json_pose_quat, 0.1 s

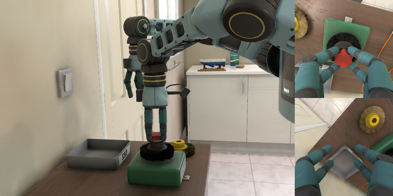R 500 -305 189, 0 0 -100, -47 88 0, 44, tips 19 -30 131, 19 30 131, -19 30 131, -19 -30 131. L 472 -74 123, 1 0 -100, 11 99 0, 16, tips 19 15 130, 19 -18 131, -19 -15 130, -19 15 130. Base. Camera 546 754 394, -6 -98 -20, -100 7 -4
{"right": {"position": [0.500, -0.305, 0.189], "rotation": [0.003, -0.241, 0.970, 0.001], "gripper": 0.044, "thumb": [0.019, -0.030, 0.131], "index": [0.019, 0.030, 0.131], "middle": [-0.019, 0.030, 0.131], "ring": [-0.019, -0.030, 0.131]}, "left": {"position": [0.472, -0.074, 0.123], "rotation": [0.003, 0.055, 0.998, 0.000], "gripper": 0.016, "thumb": [0.019, 0.015, 0.130], "index": [0.019, -0.018, 0.131], "middle": [-0.019, -0.015, 0.130], "ring": [-0.019, 0.015, 0.130]}, "base": [0.000, 0.000, 0.000]}

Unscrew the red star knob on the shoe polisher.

{"right": {"index": [0.019, 0.031, 0.132], "middle": [-0.019, 0.031, 0.132], "ring": [-0.019, -0.031, 0.132]}, "left": {"position": [0.471, -0.073, 0.124], "rotation": [0.002, 0.123, 0.992, 0.000], "gripper": 0.022, "thumb": [0.019, 0.019, 0.130], "index": [0.019, -0.021, 0.131], "middle": [-0.019, -0.020, 0.130], "ring": [-0.019, 0.019, 0.130]}}
